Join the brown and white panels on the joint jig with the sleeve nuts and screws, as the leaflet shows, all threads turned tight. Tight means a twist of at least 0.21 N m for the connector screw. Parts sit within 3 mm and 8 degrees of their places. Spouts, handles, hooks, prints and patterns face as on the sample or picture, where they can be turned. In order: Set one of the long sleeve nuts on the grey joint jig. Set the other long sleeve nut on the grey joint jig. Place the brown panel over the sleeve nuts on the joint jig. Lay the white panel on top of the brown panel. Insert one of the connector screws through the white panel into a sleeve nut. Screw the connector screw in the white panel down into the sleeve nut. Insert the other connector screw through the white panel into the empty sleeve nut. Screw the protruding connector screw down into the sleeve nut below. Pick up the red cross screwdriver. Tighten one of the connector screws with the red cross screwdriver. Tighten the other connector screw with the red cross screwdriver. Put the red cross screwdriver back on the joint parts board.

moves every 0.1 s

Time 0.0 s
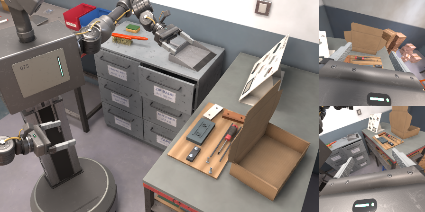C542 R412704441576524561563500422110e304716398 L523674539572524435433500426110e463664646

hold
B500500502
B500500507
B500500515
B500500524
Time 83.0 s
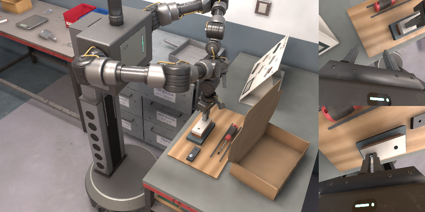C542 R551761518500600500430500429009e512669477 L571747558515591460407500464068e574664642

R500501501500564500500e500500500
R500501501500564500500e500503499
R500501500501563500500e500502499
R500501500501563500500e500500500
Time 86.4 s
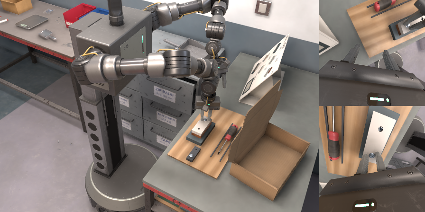C542 R551762518500600500400500493022e511658484 L571747558515591460407500464068e574664642

R500500499500437500500e500503497
R500501499500436500500e500501499
R500500500500437499500e500501499
R500500501500436499500
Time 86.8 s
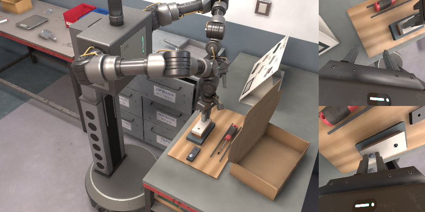C542 R551762518500600500438500422022e511658483 L571747558515591460407500464068e574664642

R500499500500437500500e500500500
R500499500499437500500e500500500
R500500500500437500500e500501499
R500500500500436500500e500500500
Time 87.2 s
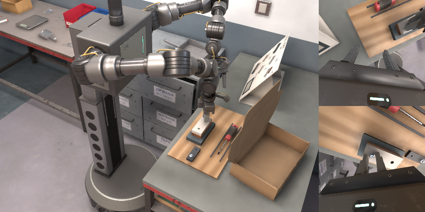C542 R551762518500600500516500401022e511658483 L571747558515591460407500464068e574664642

R500500500500437500500e500500500
R500500500500436499500e500499500
R500500500500437499500e500500499
R499500499499437500500e500501499
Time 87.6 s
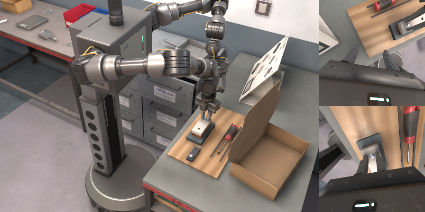C542 R552762518501600500584500445022e511658483 L571747558515591460407500464068e574664642

R499500499499437500500e500500500
R500500500500437500500e500500500
R500499501500437500500
R500499500500436500500e499492506
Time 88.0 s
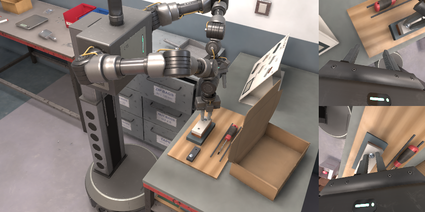C542 R552762518500600500599500514022e511658484 L571747558515591460407500464068e574664642

R499499500499435500500
R499500500500436500500
R499500500500449500500
R500500500500471500500
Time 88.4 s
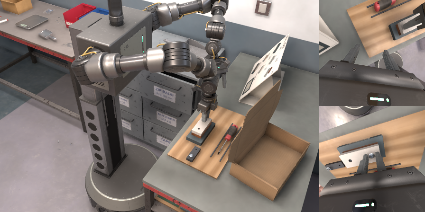C542 R551762518500600500551500586022e511653488 L571747558515591460407500464068e574664642

hold
hold
R501499500500501500486
hold
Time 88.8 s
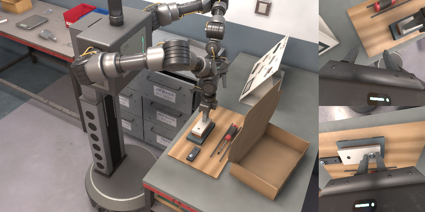C542 R551762518500600500543500590022e511652488 L571747558515591460407500464068e574664642

hold
hold
hold
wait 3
R499500500500523500500
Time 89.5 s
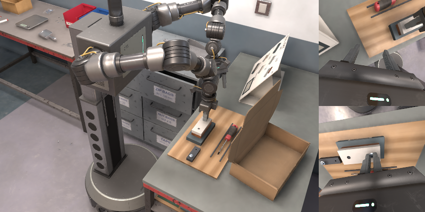C542 R552761518500600500543500590009e511652488 L571747558515591460407500464068e574664642

R500500500500546500500
R500500500501561500500
R500500500501563500500
R499500500501564500500
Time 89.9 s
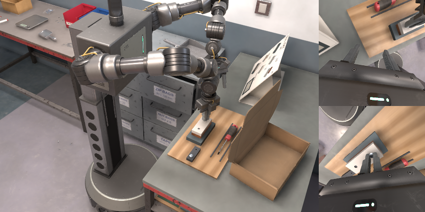C542 R552761518500600500590500543009e511657484 L571747558515591460407500464068e574664642

R499500500500564500500
R499500500500563500500
R500500500500564500500
R500500500501564500500
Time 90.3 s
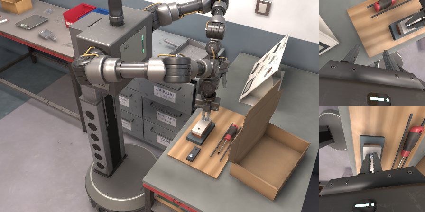C542 R552761518500600500593499462009e511663480 L571747558515591460407500464068e574664642

R500501500501563500500
R499501500501563500500
R499500500500563500500e500508496
R500500501500563500500e500502499
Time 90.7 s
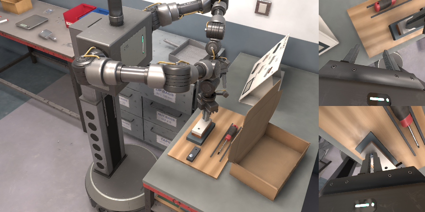C542 R551761518501600500534500406009e511669477 L571747558515591460407500464068e574664642

R500500501500563501500e501500503
R500500501501563500500e500502499
R500500501501563500500e500500500
R500500500501564500500e500502499
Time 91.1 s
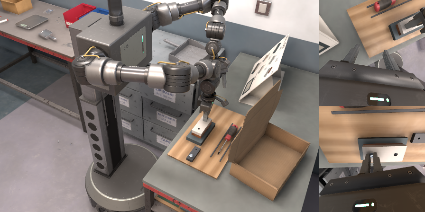C542 R551762518501600500455500411009e512669477 L571747558515591460407500464068e574664642

R500500500501564500500e500498501
R500500500501564500500e500500500
R500500500500563500500e500498501
R500500500500564500500e500500500
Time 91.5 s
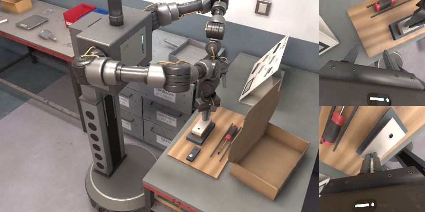C542 R551762518500600500404500473009e512669478 L571747558515591460407500464068e574664642

R500500500500564500500e500501500
R500500500501564500500e500500500
R500500500501563500500e500502499
R500500500501564500500e500499500
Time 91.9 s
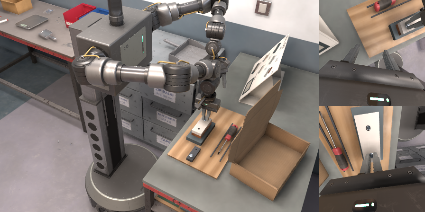C542 R551762518500600500415500553009e512669478 L571747558515591460407500464068e574664642

R500500500500564500500
R500500500500564500500e500500500
R500500500500564500500e500503499
R500500500501564500500
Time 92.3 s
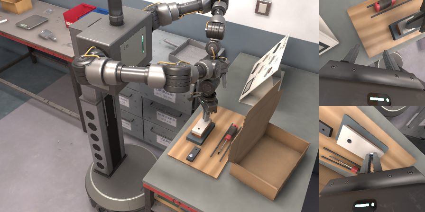C542 R551762518500600500482500598009e512670478 L571747558515591460407500464068e574664642

R500500500501560500500
R500500500501540500500
hold
hold
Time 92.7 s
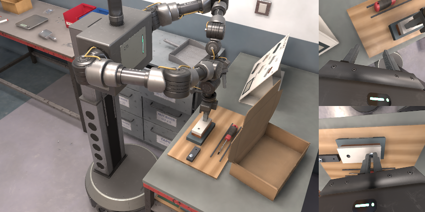C542 R551762518500600500538500593009e512674476 L571747558515591460407500464068e574664642

hold
R500500501500500500513
hold
hold
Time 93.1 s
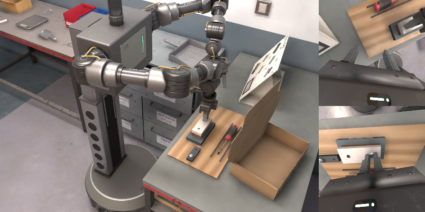C542 R551762518500600500538500592012e512674476 L571747558515591460407500464068e574664642

hold
R500500500500496500500e500496501
R499500499500477499500e499491500
R499500499500455499500
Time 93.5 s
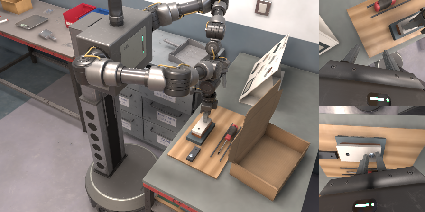C542 R551762518501600500521500598022e512672477 L571747558515591460407500464068e574664642

R499500500500441500500
R500499500499437500500e501484508
R500500501499437500500
R500500500500436500500
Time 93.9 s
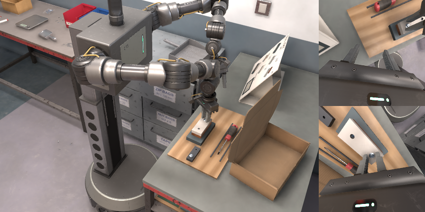C542 R551762518500600500443500582022e512667479 L571747558515591460407500464068e574664642

R500500500500437500500e499483507
R500499499500437500500
R500500500500437500500
R499500500500436500500
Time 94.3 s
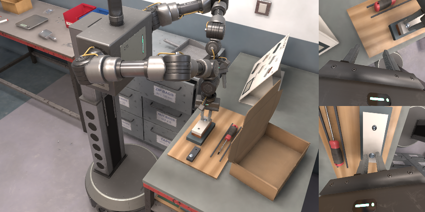C542 R551762518500600500401500514022e511661482 L571747558515591460407500464068e574664642

R500500500500436499500
R500500500500437499500e500496503
R500499500500437500500e500499501
R500500500499437500500e500502499
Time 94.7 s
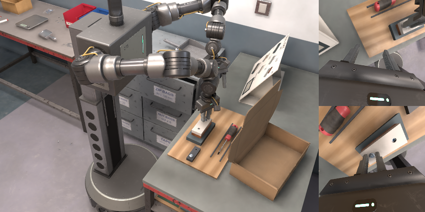C542 R551762518500600500423500437022e511659483 L571747558515591460407500464068e574664642

R500500500499436500500
R500500500500436499500e500499500
R500499500500437500500e500502497
R499500500500437500500
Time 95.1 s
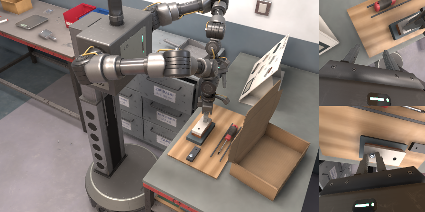C542 R551762518500600500495500400022e511658483 L571747558515591460407500464068e574664642

R500500499500436500500e500500500
R500500500500437499500e500500500
R500500500500437500500e500502498
R499500500499437500500e500501500
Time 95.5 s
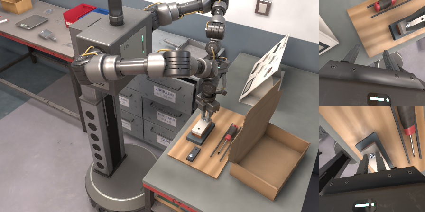C542 R551762518500600500570500429022e511658483 L571747558515591460407500464068e574664642

R500500500500436500500e500501500
R500500500500437500500e500499501
R500499500500437500500e500499500
R500499500500436500500e500501499
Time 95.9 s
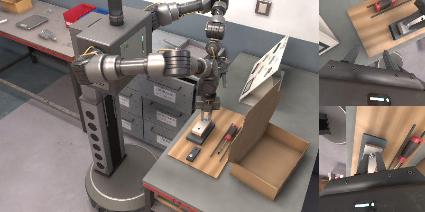C542 R551762518500600500600500504022e511658484 L571747558515591460407500464068e574664642

R499500500500436500500e500500500
R500500500500437500500
R500500500500437499500
R500500500500440499500
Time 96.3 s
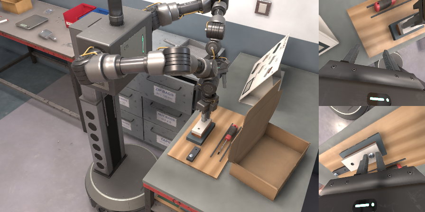C542 R552762518501600500565499576022e511656485 L571747558515591460407500464068e574664642

R499500500500460500500
R499500500499481500500
hold
R500499500500500500486
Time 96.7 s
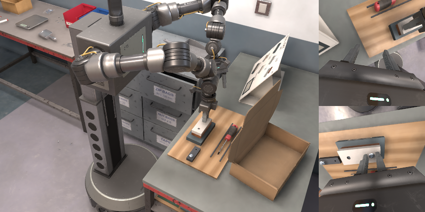C542 R551762518501600500543500590022e511654487 L571747558515591460407500464068e574664642

hold
hold
R500500500
hold
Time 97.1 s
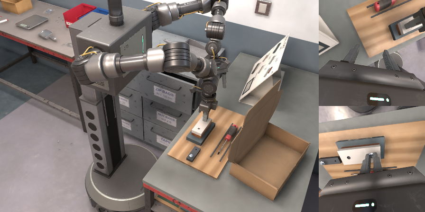C542 R551762518500600500543500590009e511654487 L571747558515591460407500464068e574664642

hold
R500500500500523500500
R500500500500546500500
R500500500501562500500
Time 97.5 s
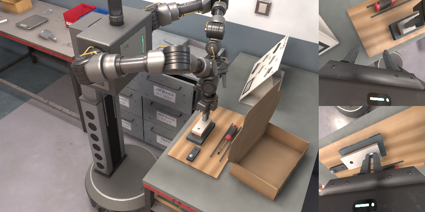C542 R551762518500600500573500569009e511656486 L571747558515591460407500464068e574664642

R500500500501563500500
R500500500501564500500
R500500500500564500500
R500500500500564500500
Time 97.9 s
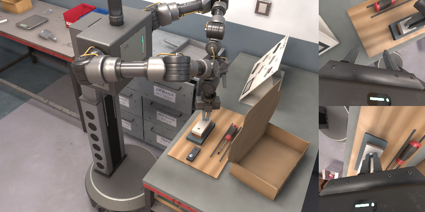C542 R551762518500600500600500492009e511662481 L571747558515591460407500464068e574664642

R500500500500563500500
R500501500500563500500
R500501500501563500500
R500500500501563500500e500512495
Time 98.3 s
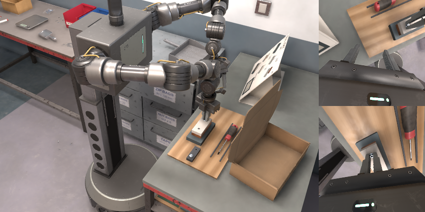C542 R551762518500600500563500422009e512668478 L571747558515591460407500464068e574664642

R500500500501564500500e500505498
R500500500500564500500e500500500
R500500501500563500500e500500500
R500501501500564500500e500501500
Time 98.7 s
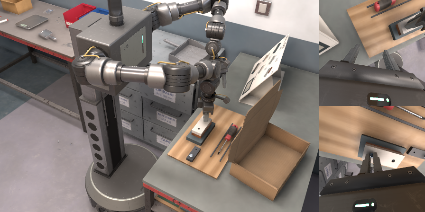C542 R551762518500600500484500401009e512669477 L571747558515591460407500464068e574664642

R500501500500564500500e500503499
R500501500500564500500e500499500
R500501500501564500500e500499500
R500501500501564500500e500497501
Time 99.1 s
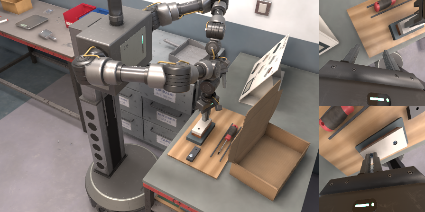C542 R551762518500600500416500445009e512669478 L571747558515591460407500464068e574664642

R500501500501563500500
R500501500500563500500e500503499
R500501500500564500500e500500500
R500501501500564500500e500497501
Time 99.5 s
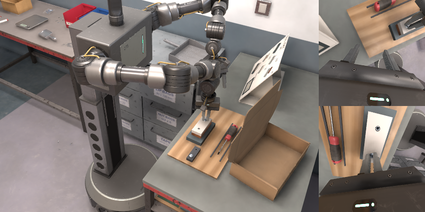C542 R551762518501600500403501525009e512670477 L571747558515591460407500464068e574664642

R500501500501564500500e500500500
R500501500501564500500e500503499
R500501500501564500500e500500500
R500501500500564500500
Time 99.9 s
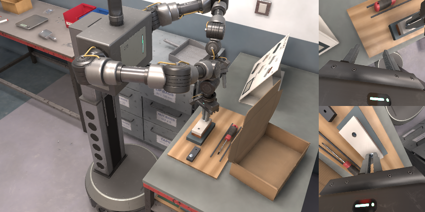C542 R551762518501600500452500588009e512670477 L571747558515591460407500464068e574664642

R500501500500564500500e500508497
R500501500501564500500e500504499
R500501500501560500500
R500501500501540500500
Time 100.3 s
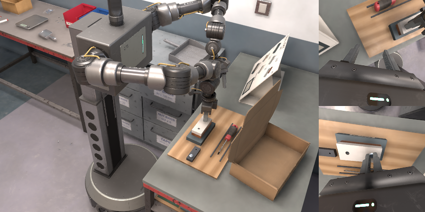C542 R551762518501600500522500598009e512671477 L571747558515591460407500464068e574664642

R500501500500519500500
hold
hold
hold
R500501500501500500513
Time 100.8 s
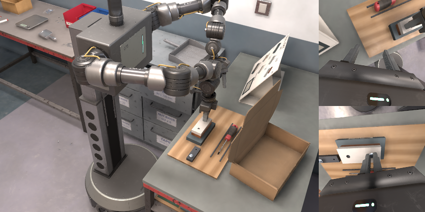C542 R551762518501600500538500592009e512672477 L571747558515591460407500464068e574664642

hold
hold
hold
hold
hold
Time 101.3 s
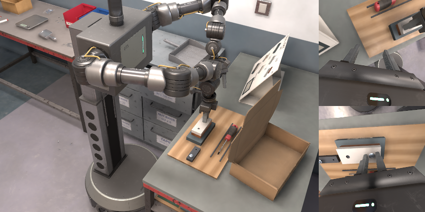C542 R551762518500600500538499592022e512673476 L571747558515591460407500464068e574664642

R500499500499488500500
R500499500499467500500e500489503
R500500500500449500500
R500500500500441500500
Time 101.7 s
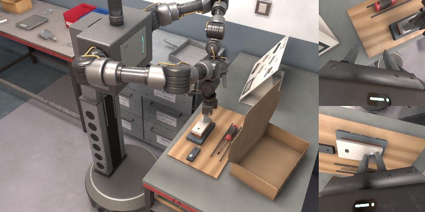C542 R552762518500600500514500599022e512670477 L571747558515591460407500464068e574664642

R499500500500441500500e500484507
R500499500500441500500
R499500500500441500500
R500500500500440500500
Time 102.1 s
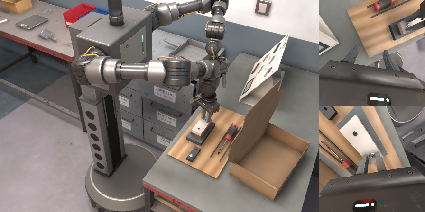C542 R551762518500600500433500575022e512664480 L571747558515591460407500464068e574664642

R500500500499440499500e499483509
R500499500500440499500
R499499500500441500500e499491504
R500500500500441500500e500497502
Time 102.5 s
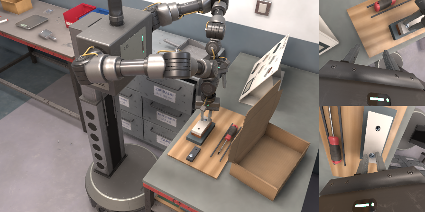C542 R551762518500600500400500505022e511659483 L571747558515591460407500464068e574664642

R500500500500441500500e500499501
R500500500499441499500e500500500
R500500500499440499500
R500500500500440500500e500500500
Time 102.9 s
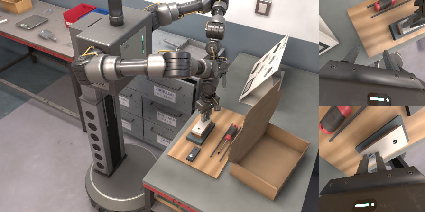C542 R551762518501600500425500434022e511659483 L571747558515591460407500464068e574664642

R500499500500440500500e500501499
R499500500500441500500e500502498
R500500500500441500500e500501499
R500500500499440500500
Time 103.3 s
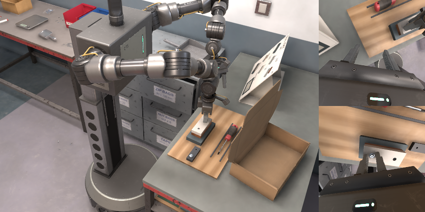C542 R551762518500600500493500400022e511659483 L571747558515591460407500464068e574664642

R500496500500451500500e500499500
R500490500500469499500e498496496
R497485494500484500491e495493489
R493482483500487500500
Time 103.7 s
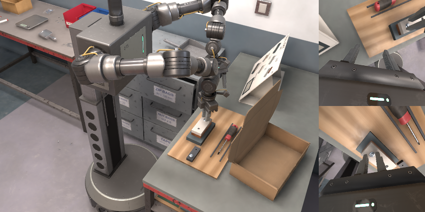C542 R551759518501600500540500408021e511657482 L571747558515591460407500464068e574664642

R487486468500484500500
R482494455500481500500
R477503446500480500500
R476505443500480500500e477497453
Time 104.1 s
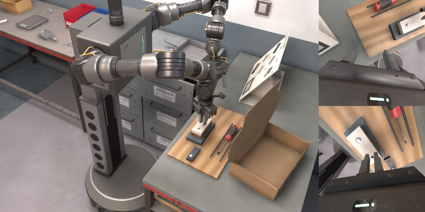C542 R545756503500600500560500420013e505652470 L571747558515591460407500464068e574664642

R476506442500479500500e475502451
R476506443500479501500e473507451
R477508445500480501500e472510454
R479511449500480500500e473515459
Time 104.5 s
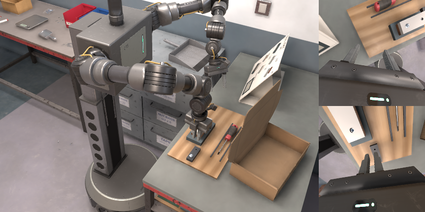C542 R536759481500600501579500439013e494654451 L571747558515591460407500464068e574664642

R484516460500482500500e479518468
R490521475499485500500e490520481
R496522490499489500500
R499518498499492500500
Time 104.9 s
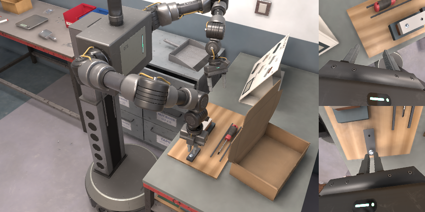C542 R531766470500600500590500457013e489661442 L570747558515591460407500464068e574664642

R500511501500496500500
R500506501
hold
hold
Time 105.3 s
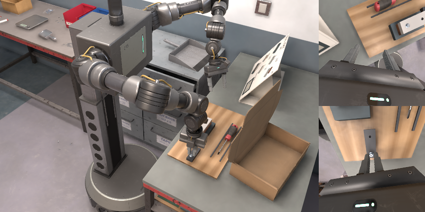C542 R531769470500600500592500460013e490663442 L571747558515591460407500464068e574664642

hold
hold
R499500500
hold
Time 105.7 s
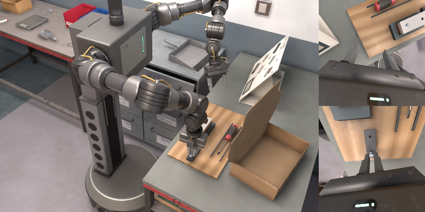C542 R531769470500600500592500460013e490663442 L571747558515591460407500464068e574664642

R498502500
R499504500
R499505500
R500505500
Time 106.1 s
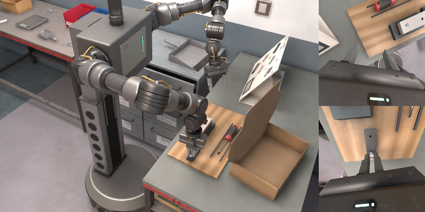C542 R531770470500600500592500460013e490664442 L571747558515591460407500464068e574664642

R500505500e499509497
R500506500e500512498
Re499510497
R500500500e500498500
